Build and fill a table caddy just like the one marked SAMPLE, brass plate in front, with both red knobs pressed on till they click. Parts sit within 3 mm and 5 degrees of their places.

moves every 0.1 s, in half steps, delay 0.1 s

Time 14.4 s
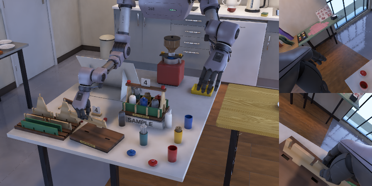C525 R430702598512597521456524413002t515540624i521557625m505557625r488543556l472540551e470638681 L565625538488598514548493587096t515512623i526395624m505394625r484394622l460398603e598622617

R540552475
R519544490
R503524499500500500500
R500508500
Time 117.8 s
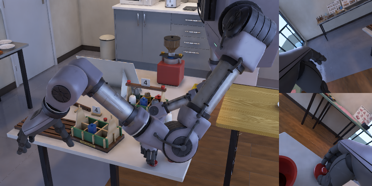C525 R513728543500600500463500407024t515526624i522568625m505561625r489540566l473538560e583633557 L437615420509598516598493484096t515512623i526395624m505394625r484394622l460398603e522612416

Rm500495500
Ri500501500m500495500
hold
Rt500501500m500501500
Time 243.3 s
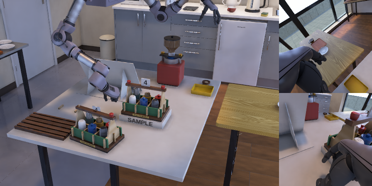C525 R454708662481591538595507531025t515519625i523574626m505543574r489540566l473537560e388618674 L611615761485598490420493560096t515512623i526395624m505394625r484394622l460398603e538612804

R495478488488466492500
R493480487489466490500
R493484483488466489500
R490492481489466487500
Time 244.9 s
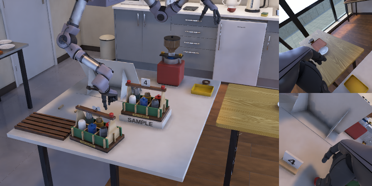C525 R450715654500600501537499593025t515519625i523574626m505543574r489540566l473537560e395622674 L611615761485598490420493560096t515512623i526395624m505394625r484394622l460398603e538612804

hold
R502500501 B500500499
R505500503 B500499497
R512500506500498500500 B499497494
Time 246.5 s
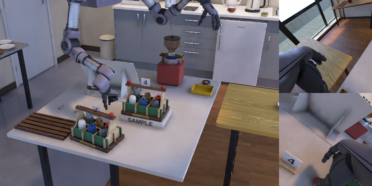C525 R451715654500600501537500593025t515519625i523574626m505543574r489540566l473537560e397631682 L602615727483598493430493572096t515512623i526395624m505394625r484394622l460398603e536612781

R544500523500492500500 B498488478
R542500519500492500500 B498488479
R541500517500492500500 B498489480
R536500518500492500500 B498490482
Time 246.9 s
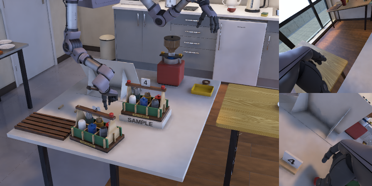C525 R450715654500600501537499593025t515519625i523574626m505543574r489540566l473537560e399633685 L597615712483598494435493576096t515512623i526395624m505394625r484394622l460398603e535612772

R532500517500494500500 B498492484
R529498513500496500500 B499493487
R523500512500496500500 B499494489
R517500506500496500500 B499495491
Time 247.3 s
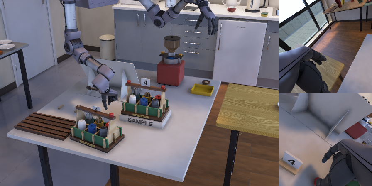C525 R450714654500600501537499593025t515519625i523574626m505543574r489540566l473537560e401633687 L593615703483598495439493579096t515512623i526395624m505394625r484394622l460398603e533612764

R511500506 B499497494
hold
R504500502
hold
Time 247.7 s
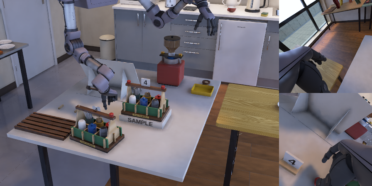C525 R450714654500600501537499593025t515519625i523574626m505543574r489540566l473537560e401633687 L591615700483598495440493580096t515512623i526395624m505394625r484394622l460398603e532612762

hold
R488496492500512504500t501502500i500498500
R476494481503524508500t501503499i500497499
R468496475503532511500t501508499i500493499m500500499r500500499l500501498
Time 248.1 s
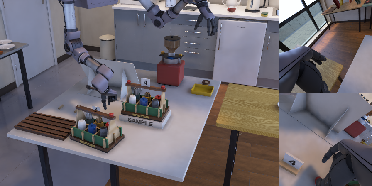C525 R449714653498600501543500590024t515520625i523573626m505543574r489540566l473537560e400633687 L591615700483598495440493580096t515512623i526395624m505394625r484394622l460398603e532612762

R469498473505536512500t500501500i500499500m500500501r500500501l500501500
R470500475505536512500t500503500i500497500m500500499r500500499l500500499
R473502475505536512500t499499500i500501500m500500501r500500501l500500501
R475504474506536510500
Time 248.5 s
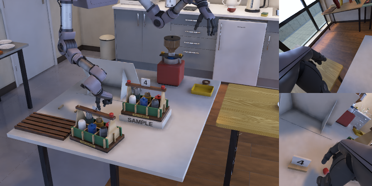C525 R442714647490599506565502576018t515524624i522569625m505543574r489540566l473538559e392633683 L591615700483598495440493580096t515512623i526395624m505394625r484394622l460398603e532612762

R478508473508536511500
R485512472508536511500
R499514475507536508500
R515514483510536507500
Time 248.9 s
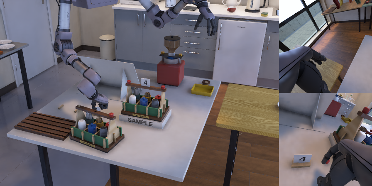C525 R438716642485598515583504556018t515523624i523570625m505543575r489540566l473538560e388631678 L591615700483598495440493580096t515512623i526395624m505394625r484394622l460398603e532612762

R526514493510536507500
R531514500510536507500
R531512505510536507500
R532510508511536506500
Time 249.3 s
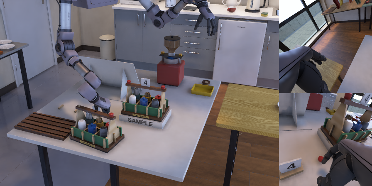C525 R443719641485595527594506532018t515523624i523570625m505543575r489540566l473538560e391631675 L591615700483598495440493580096t515512623i526395624m505394625r484394622l460398603e532612762

R534510508511536506500
R535512511512536504500
R535512511510536503500
R530514511508530502500
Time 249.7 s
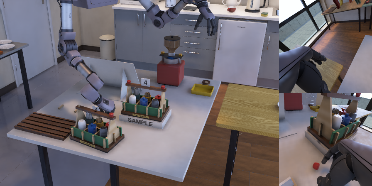C525 R451721644490592539599508507018t515523624i523570625m505543575r489540566l473538560e394632677 L591615700483598495440493580096t515512623i526395624m505394625r484394622l460398603e532612762

R523516507508522502500
R513512505504512500500
R504504500
hold
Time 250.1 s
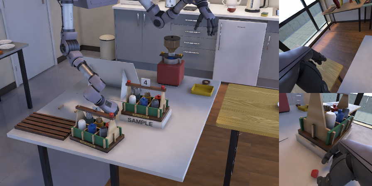C525 R455723645495590544599509493018t515523624i523570625m505543575r489540566l473538560e397632678 L591615700483598495440494580096t515512623i526395624m505394625r484394622l460398603e532612762

hold
R497512505500506500500
R496524512500510500500
R496530516500508500500
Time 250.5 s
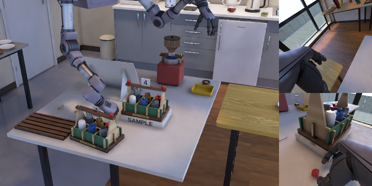C525 R455725646496590544599509490018t515523624i523570625m505543575r489540566l473538560e396632678 L591615700483598495440494580096t515512623i526395624m505394625r484394622l460398603e532612762

R500526513
R500522509
R498516508
R499510506
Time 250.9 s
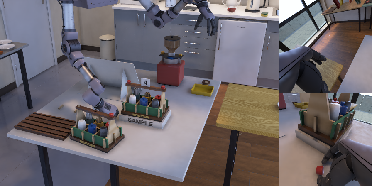C525 R454730648498590544599509488018t515523624i523570625m505543575r489540566l473538560e398632678 L591615700483598495440493580096t515512623i526395624m505394625r484394622l460398603e532612762

hold
hold
Rt500501500
Rt500504500i499497500
hold
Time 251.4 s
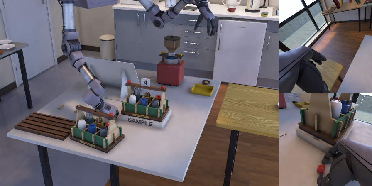C525 R454731649498590544599509488018t515524624i523570625m505543575r489540566l473538560e399632678 L591615700483598495440493580096t515512623i526395624m505394625r484394622l460398603e532612762

Rt500504500i500496500
Rt500503500i500496500
Rt500503500i500496500
Rt500503500i500496500
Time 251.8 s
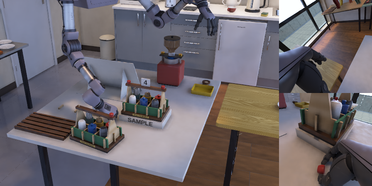C525 R454731649497590544599509488011t515528624i522565625m505543575r489540566l473538560e399632678 L591615700483598495440493580096t515512623i526395624m505394625r484394622l460398603e532612762

Rt500503500i500496500
Rt500501500i500499500
Rt501505499i500495498m500500498r500500498l500500499
Rt501510497i499491496m500500497r500500497l500500497
